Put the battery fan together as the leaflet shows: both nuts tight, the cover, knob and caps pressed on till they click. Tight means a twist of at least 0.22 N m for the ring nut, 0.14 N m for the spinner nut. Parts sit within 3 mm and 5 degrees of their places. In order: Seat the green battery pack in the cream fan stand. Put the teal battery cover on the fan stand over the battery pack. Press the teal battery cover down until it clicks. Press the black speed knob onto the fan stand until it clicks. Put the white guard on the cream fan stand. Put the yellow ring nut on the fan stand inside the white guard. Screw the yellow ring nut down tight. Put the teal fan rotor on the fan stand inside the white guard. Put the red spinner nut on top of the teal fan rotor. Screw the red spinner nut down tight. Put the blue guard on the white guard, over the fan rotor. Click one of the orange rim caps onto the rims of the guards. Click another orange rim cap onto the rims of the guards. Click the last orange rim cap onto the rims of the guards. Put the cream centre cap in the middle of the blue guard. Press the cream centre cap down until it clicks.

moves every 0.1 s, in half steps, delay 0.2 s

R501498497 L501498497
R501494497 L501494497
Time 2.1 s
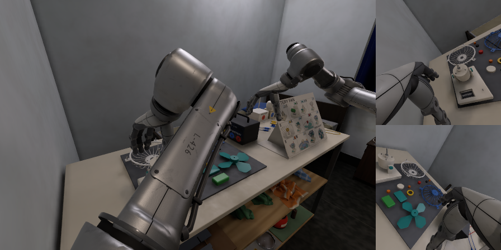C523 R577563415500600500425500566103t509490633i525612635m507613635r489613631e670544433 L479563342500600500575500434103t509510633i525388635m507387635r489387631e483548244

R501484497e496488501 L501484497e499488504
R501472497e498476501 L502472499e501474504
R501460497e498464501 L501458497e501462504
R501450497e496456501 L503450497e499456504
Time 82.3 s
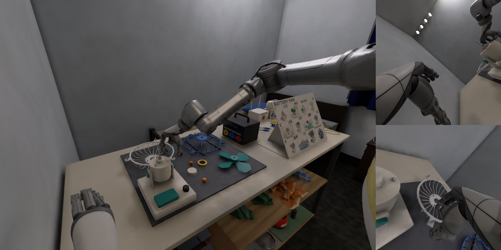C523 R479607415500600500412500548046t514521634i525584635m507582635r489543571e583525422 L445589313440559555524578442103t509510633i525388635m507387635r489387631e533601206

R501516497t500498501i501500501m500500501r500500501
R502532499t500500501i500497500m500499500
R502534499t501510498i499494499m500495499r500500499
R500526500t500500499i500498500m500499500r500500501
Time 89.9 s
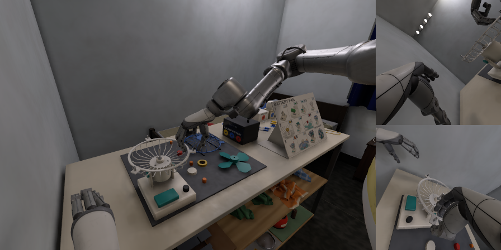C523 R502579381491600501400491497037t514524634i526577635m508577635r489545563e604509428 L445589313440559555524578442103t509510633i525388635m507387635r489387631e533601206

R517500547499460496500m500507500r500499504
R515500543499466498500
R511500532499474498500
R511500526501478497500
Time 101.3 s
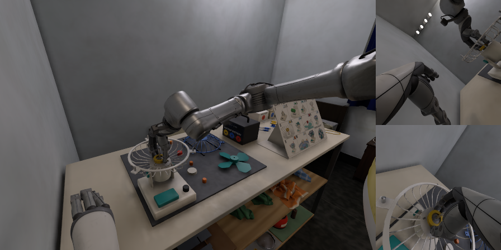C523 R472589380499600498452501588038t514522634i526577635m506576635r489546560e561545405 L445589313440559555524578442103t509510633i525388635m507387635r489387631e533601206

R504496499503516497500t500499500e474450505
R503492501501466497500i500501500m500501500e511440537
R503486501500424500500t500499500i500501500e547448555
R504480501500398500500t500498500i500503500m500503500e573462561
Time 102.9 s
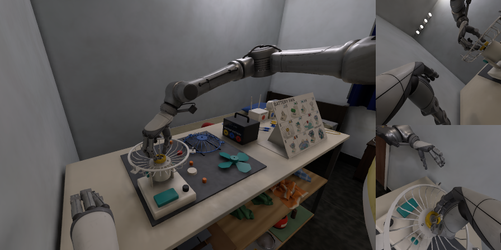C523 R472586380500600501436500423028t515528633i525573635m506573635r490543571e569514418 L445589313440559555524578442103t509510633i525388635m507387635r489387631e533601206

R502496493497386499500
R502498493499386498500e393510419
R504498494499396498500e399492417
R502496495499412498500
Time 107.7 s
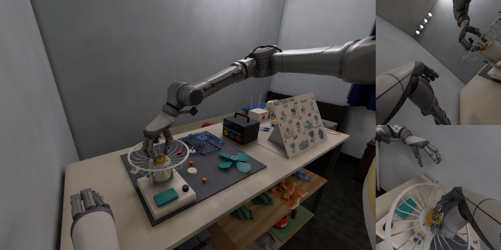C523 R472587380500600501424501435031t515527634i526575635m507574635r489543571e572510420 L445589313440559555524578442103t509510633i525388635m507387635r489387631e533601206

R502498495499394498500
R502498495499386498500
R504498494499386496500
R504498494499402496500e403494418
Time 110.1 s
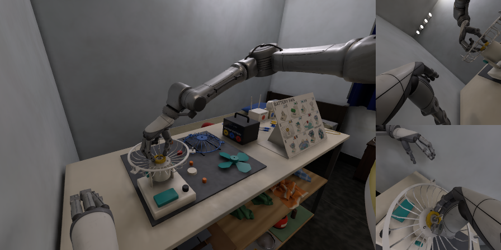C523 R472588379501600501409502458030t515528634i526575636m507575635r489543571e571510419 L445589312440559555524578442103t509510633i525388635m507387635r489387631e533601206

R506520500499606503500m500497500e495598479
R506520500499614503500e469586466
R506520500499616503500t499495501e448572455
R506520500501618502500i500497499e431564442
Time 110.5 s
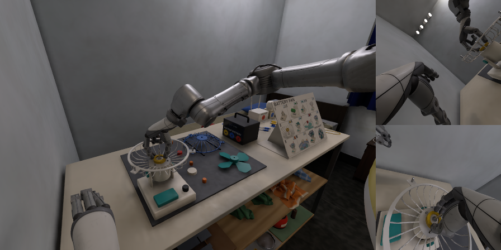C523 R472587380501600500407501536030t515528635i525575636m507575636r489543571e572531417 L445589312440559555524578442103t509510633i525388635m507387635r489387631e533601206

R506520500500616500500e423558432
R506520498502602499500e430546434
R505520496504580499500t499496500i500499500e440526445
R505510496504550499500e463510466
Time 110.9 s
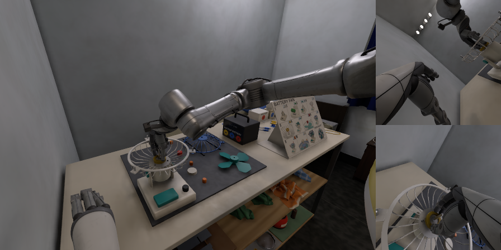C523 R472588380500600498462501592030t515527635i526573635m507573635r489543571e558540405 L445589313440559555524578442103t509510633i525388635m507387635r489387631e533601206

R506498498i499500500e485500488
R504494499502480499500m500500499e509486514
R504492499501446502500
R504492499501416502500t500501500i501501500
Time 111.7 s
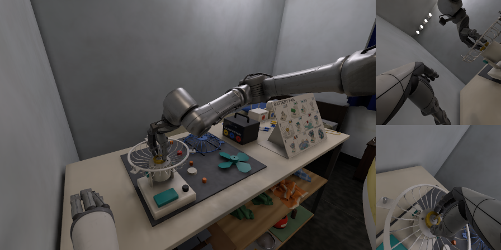C523 R472587379501600500419501559032t515526634i526574635m507574635r489543571e567533414 L445589312440559555524578442103t509510633i525388635m507387635r489387631e533601205

R502496499496386501500
R502496499496398501500e513422519
R500498500496412501500
R500498500496420501500
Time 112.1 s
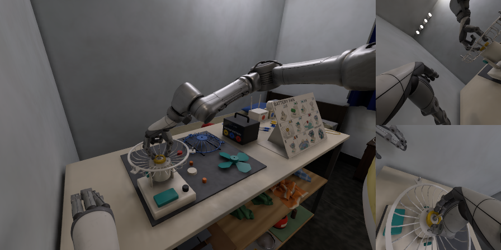C523 R472587379501600501401502489031t515527634i526574635m507574635r489543571e576524420 L445589313440559555524578442103t509510633i525388635m507387635r489387631e533601206

R500496500498424501500e471466489
R499496498498424501500e467524484
R501498496498422501500m500501500
R502498495497408499500
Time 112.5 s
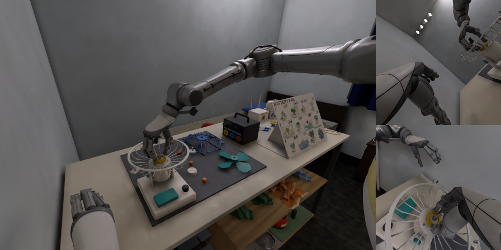C523 R472587380500600501428501431031t515527634i526574635m507574635r489543571e570512419 L445589313440559555524578442103t509510633i525388635m507387635r489387631e533601206

R502496495499394498500
R504498494499386498500
R504498494499386498500
R502496495499400498500e401492418
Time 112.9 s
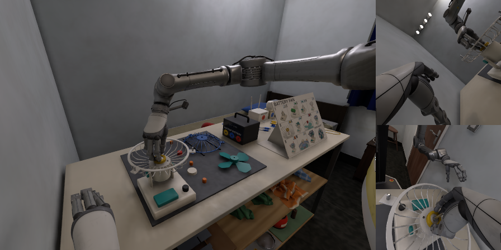C523 R472587380499600501493500400031t515527634i526574635m507574635r489543571e556521410 L445589313440559554524578442103t509510633i525388635m507387635r489387631e533602206

R502496495501418497500
R503496497501450497500
R506498498
R504496501501496497500
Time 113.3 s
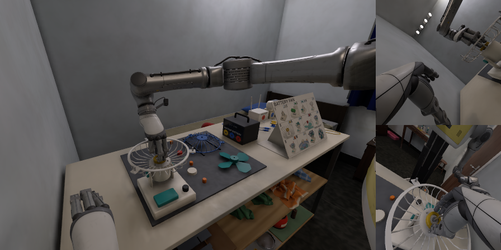C523 R472587379499600499548500412031t515527634i526574635m507575635r489543571e543520399 L445589312440559555524578442103t509510633i525388635m507387635r489387631e533601206

R504498501
hold
hold
hold
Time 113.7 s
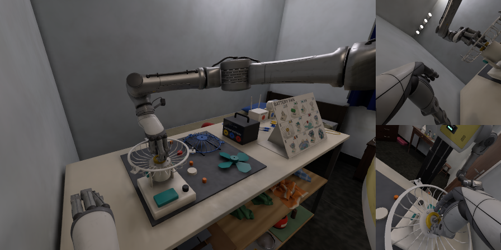C523 R472587379500600500551500414031t515527634i526574635m507575635r489543571e540520396 L445589313440559555524578442103t509510633i525388635m507387635r489387631e533601206

R504508501
R504518501501506502500
R502518499501534502500e520506521
R503518501500566500500e546506545
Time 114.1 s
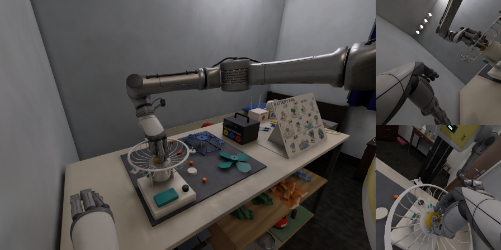C523 R472588379500600500550500413031t515527634i526574635m507575635r489543571e540520396 L445589312440559555524578442103t509510633i525388635m507387635r489387631e533601206

R503518503497592499500e574510565
R505518502496608499500e594506575
R506518504496614499500t500499501m500499500e601496570
R505518502496612501500e593482559
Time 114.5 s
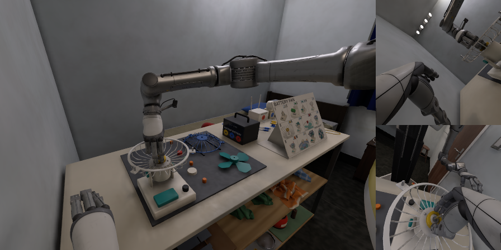C523 R472588379500600502491502400031t515528633i526575635m507575635r489543571e555519409 L445589312440559555524578442103t509510633i525388635m507387635r489387631e533601206

R505518502496598501500t499498501i499499500e563460539
R505518502494580502500t499497502m500498500e540450524
R505518502496572501500e529474515
R506520500496572501500i499498500m500497499e538526516
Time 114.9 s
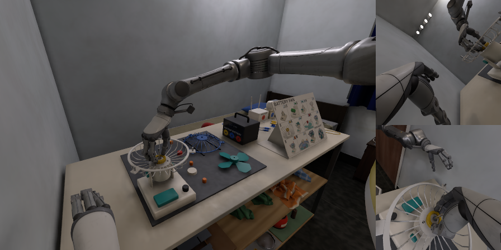C523 R472588380500600502428502431031t515529634i526576635m507576636r489543571e568508418 L445589312440559555524578442103t509510633i525388635m507387635r489387631e533601206

R508520499496574501500t499496501e541564515
R508520499496576501500t499496501i500498500
R508520499497588503500t499495501m500498500
R508520499499604503500i500497500
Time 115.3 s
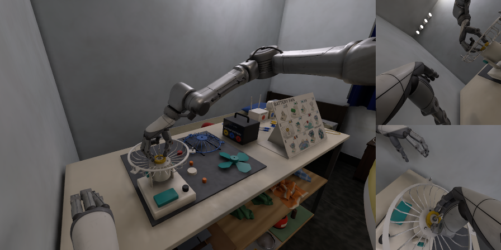C523 R472588380501600501403502477030t515529634i525575636m507575635r489543571e574515420 L445589313440559555524578442103t509510633i525388635m507387635r489387631e533601206

R506520498499614503500
R506520498501618502500t499494501e447572457
R506520498501618502500e430558446
R506520498500616500500i500498499e422554436
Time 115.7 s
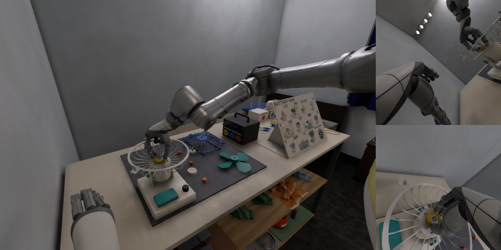C523 R472588380500600499415501553030t515528634i525574636m507574635r489543571e569531415 L445589313440559555524578442103t509510633i525388635m507387635r489387631e533601206

R506520498502602499500t499495500e429548436
R505520496502584499500e439522447
R505510496502552499500e458492470
R505498496i501500500m499500500e476474492
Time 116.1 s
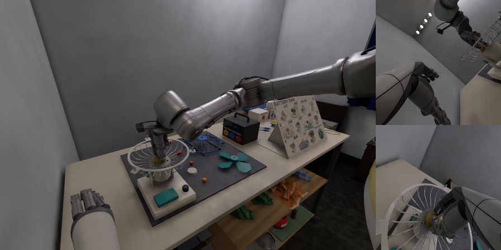C523 R472588380500600499467501594030t515527634i525573635m507573635r489543571e558537406 L445589312440559555524578442103t509510633i525388635m507387635r489387631e533601206

R504494499502484499500e503470514
R504492499502450499500
R504490499500420500500t500501500i499501500m500501500e554480545
R504494499501398502500t501503500i499501500m501501500e574480554
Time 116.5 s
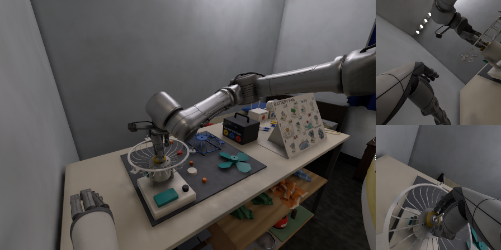C523 R472587380501600500466500594034t514523634i526573635m506573635r489543571e555532406 L445589313441559555524578442103t509510633i525388635m507387635r489387631e533601206

R503498501499388503500t501504500
R503498501498384501500e577462549
R502498499498384501500
R502498499497386503500e540434528
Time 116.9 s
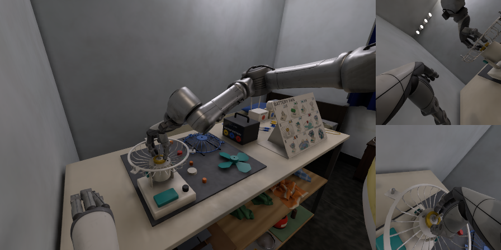C523 R472587380501600500414501552032t515526634i525574635m507574635r489543571e566528414 L445589313440559555524578442103t509510633i525388635m507387635r489387631e533601205

R502498499497398503500
R502496499496416501500m500501501
R500496500498428501500
R498496501498432501500e468456488 Le497498503
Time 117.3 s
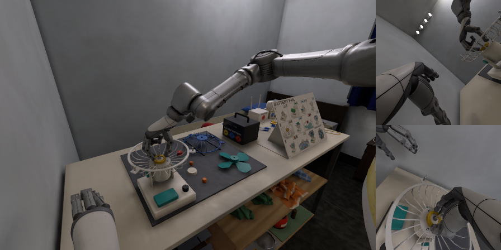C523 R472587379501600501403501476031t515527634i525574635m507574635r489543571e575514421 L445589313440559555524578442103t509510633i525388635m507387635r489387631e533601205

R499496498498432501500e480520490
R501496496498430501500e486574490
R504498499500426500500e470582481
R504500501499410498500
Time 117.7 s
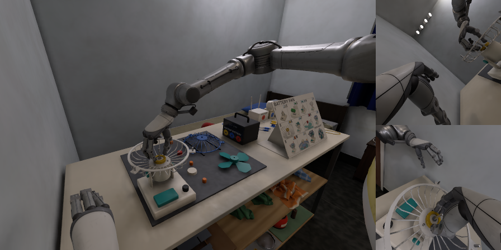C523 R472587380500600500427500432031t515527634i525574635m507574635r489543571e570507419 L445589313440559555524578442103t509510633i525388635m507387635r489387631e533601206

R503498497499394498500
R500498494499386498500
R502498495502388499500e390508418
R503498497501402497500e405488417
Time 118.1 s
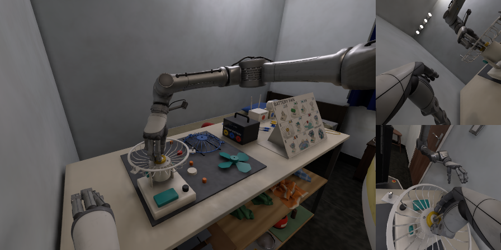C523 R472587380499600500487499401031t515527634i525574635m507575635r489543571e560520412 L445589313440559554524578442103t509510633i525388635m507387635r489387631e533601206

R504496499501424497500
R504496501503458497500
R505498502504486499500
hold
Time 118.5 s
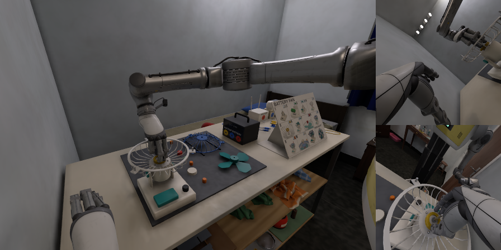C523 R472587379499600498549499413031t515527634i525574635m507575635r489543571e542520398 L445589312440559555524578442103t509510633i525388635m507387635r489387631e533601206

hold
hold
R504500499
R504510499
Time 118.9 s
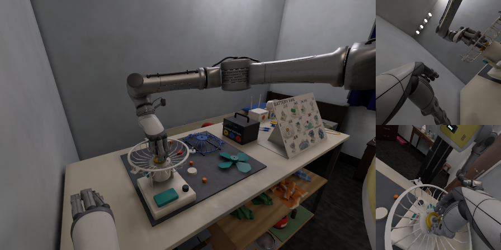C523 R472587379500600499551500414031t515527634i525574635m507575636r489543571e540520396 L445589313440559555524578442103t509510633i525388635m507387635r489387631e533601206

R503518501500506500500
R503516501500532500500e517506517
R503520501500564500500e546508545
R505520502499592498500e576510566
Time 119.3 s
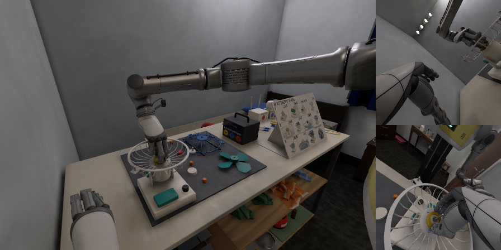C523 R472588379499600500547500412031t515528634i525574635m507575636r489543571e540520396 L445589312440559555524578442103t509510633i525388635m507387635r489387631e533601205

R505518502497608499500t500499501e596510574
R506518504496616501500t500498501e597496572
R506518504496614501500m500499500e593480560
R505518502496598501500e565460541
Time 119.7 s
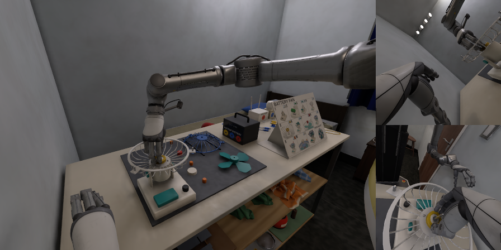C523 R472588379500600502481502402030t515528634i526575635m507575636r489543571e554519409 L445589312440559555524578442103t509510633i525388635m507387635r489387631e533601206

R505520502494582502500t499496501m500498499e540448524
R505520502496574501500m500498499e531472517 Le501498502
R508520499496574501500t499496501i500498500m500498499e538528516
R509520497496574501500e539570514
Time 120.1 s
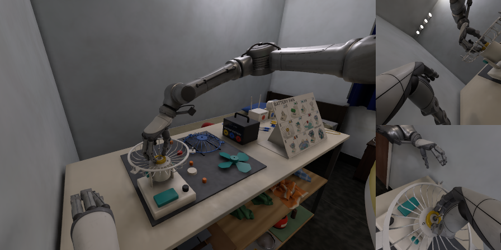C523 R471588380501600502423502436030t515529634i526576635m507575635r489543571e568509418 L445589312440559555524578442103t509510633i525388635m507387635r489387631e533601206

R509520497497576503500t499495501
R508520497499590503500i500498500
R508520497499606503500i500497500
R506520498499614503500e470584468
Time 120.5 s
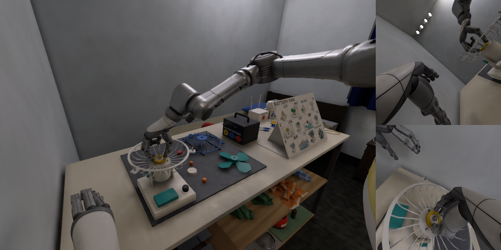C523 R472588380501600501400501495030t515529634i526575635m507575635r489543571e575520420 L445589313440559555524578442103t509510633i525388635m507387635r489387631e533601206

R506520498499616503500t499494501m500499500e444566456
R506520498501618502500t499494502e429560444
R506520498500616500500t499494502i499498500m500500501e422558434
R505520496502600499500e429546436
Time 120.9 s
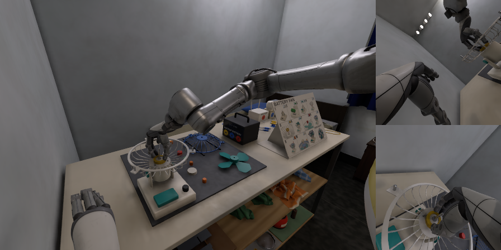C523 R472588380500600499423501564030t515528634i526574636m507574635r489543571e569531415 L445589313440559555524578442103t509510633i525388635m507387635r489387631e533601206

R505518496504580499500m500501500e440518449
R505510496504550499500e458492470
R503500497e478474493
R504494499502480499500t499494501
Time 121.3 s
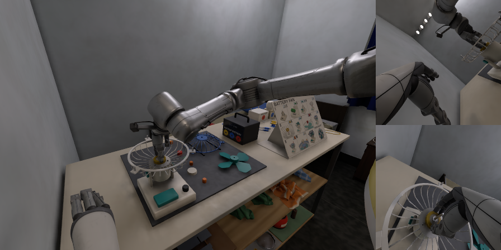C523 R472588380500600499481501598030t515527634i525574636m507574635r489543571e553536403 L445589313440559555524578442103t509510633i525388635m507387635r489387631e533601206

R504492499502446499500i500499499
R504492499501416502500t500499500i500500499
R504496499501396502500t501504499i500502500
R504498501500388500500
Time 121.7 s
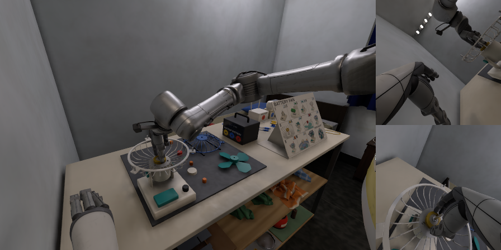C523 R472587380501600500458500591035t514522635i525572635m507575635r489543571e555532406 L445589313441559555524578442103t509510633i525388635m507387635r489387631e533601206

R503498501498386501500t501504499
R502498499496384501500e563452539
R502496499496384501500
R502496499497400503500
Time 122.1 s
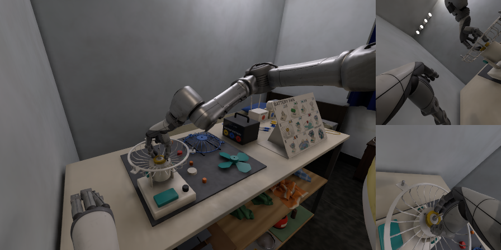C523 R472588380502600501405501531032t515526634i525574635m507574635r489543571e570526417 L445589313440559555524578442103t509510633i525388635m507387635r489387631e533601205

R500496500497418503500
R500496500498428501500
R500496500498432501500
R499496498498434501500e473506488
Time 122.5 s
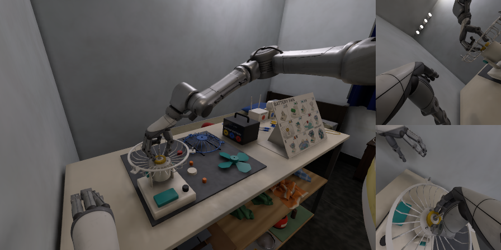C523 R472588380500600501407501462031t515527634i525575636m507574635r489543571e574511421 L445589313440559555524578442103t509510633i525388635m507387635r489387631e533601205

R499496498500432500500 Le499498504
R503498497499424498500e463562479
R503496497499408498500
R502500495497394499500
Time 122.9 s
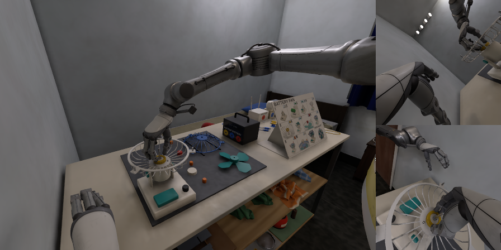C523 R472587380499600501444501417031t515527634i525575635m507575635r489543571e566512417 L445589313440559555524578442103t509510633i525388635m507387635r489387631e533601206

R500498494499386498500e398528426
R502500493499390498500
R502496495501404497500
R505496496501426497500e425498431
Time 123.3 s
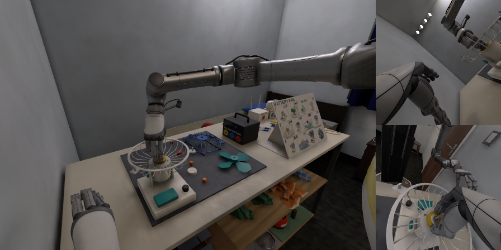C523 R472588380498600500510500400031t515527634i525575635m507575635r489543571e554519408 L445589313440559554524578442103t509510633i525388635m507387635r489387631e533601206

R506496498501460497500
hold
hold
hold
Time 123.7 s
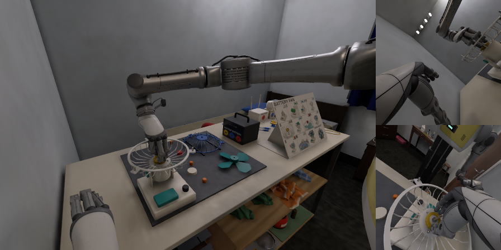C523 R472587379499600499551500414031t515527634i525575635m507575635r489543571e540519396 L445589312440559555524578442103t509510633i525388635m507387635r489387631e533601206

R502512499
R502524499
R504526499
R504532499
